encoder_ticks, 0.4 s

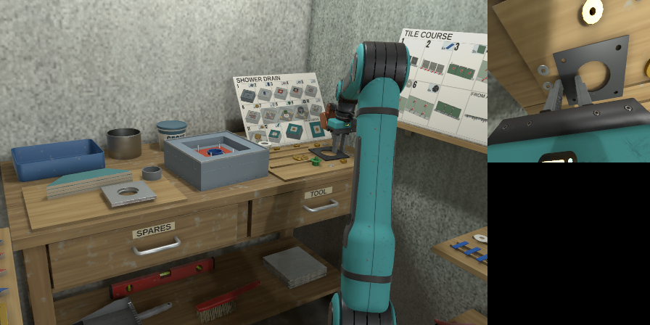R joints 39 15 95 3 66 -35, 646 -465 27, 8 0 -100, 9 100 1, 24. Camera -466 682 517, 79 -51 -34, -53 -85 3
2496,2222,3129,2085,2800,1645,24

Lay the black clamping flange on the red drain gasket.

2495,2218,3119,2085,2814,1646,15
